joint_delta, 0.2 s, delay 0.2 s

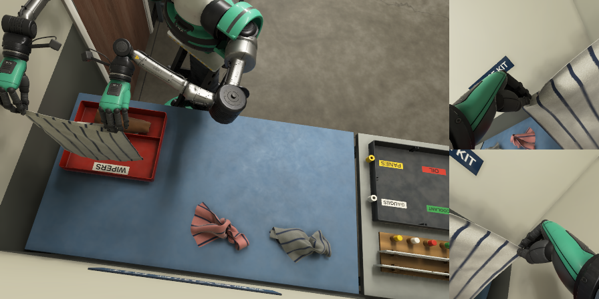R joints 102 29 -79 69 81 -41 11, 692 -38 1285, 42 28 -86, 72 48 51, 0, tips 17 40 125, 19 52 126, 4 48 125, -13 47 122, -28 49 109. L joints 98 36 -76 109 29 -112 83, 554 167 1254, 42 28 -86, -71 -49 -51, 0, tips 15 -44 125, 23 -50 125, 4 -50 127, -12 -47 121, -27 -49 109. Torso joints 328. Base. Camera 655 625 2083, -31 -19 -93, -66 75 7

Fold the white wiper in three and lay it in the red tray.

R499496499496498502500500t501522491i500485494m500495498r500501500l500500500 L498503499500499504499500t503480491i497510496m501510495r500500500l500500500 B500500500
